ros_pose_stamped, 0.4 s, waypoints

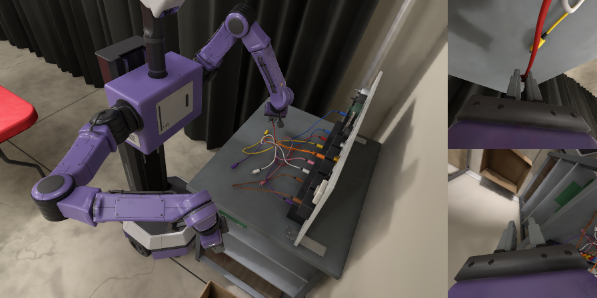R 543 -297 932, 20 21 -96, -72 70 0, 27. L 377 390 860, -20 37 -90, -87 -49 -1, 12. Base. Camera 700 -607 1674, -34 61 -72, 82 56 8
right_pose: {position: {x: 0.5427, y: -0.2965, z: 0.9317}, orientation: {x: -0.385, y: 0.911, z: 0.058, w: 0.136}}
right_gripper: {position: 0.0275}
left_pose: {position: {x: 0.3767, y: 0.3896, z: 0.8596}, orientation: {x: -0.843, y: 0.491, z: 0.187, w: 0.113}}
left_gripper: {position: 0.0125}
base: {forward: 0.0000, left: 0.0000, turn_left: 0.000}

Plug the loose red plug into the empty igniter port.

right_pose: {position: {x: 0.5428, y: -0.2966, z: 0.9317}, orientation: {x: -0.385, y: 0.911, z: 0.058, w: 0.137}}
left_pose: {position: {x: 0.3763, y: 0.3895, z: 0.8954}, orientation: {x: -0.843, y: 0.491, z: 0.189, w: 0.112}}
left_gripper: {position: 0.0004}
base: {forward: -0.0001, left: 0.0000, turn_left: 0.000}
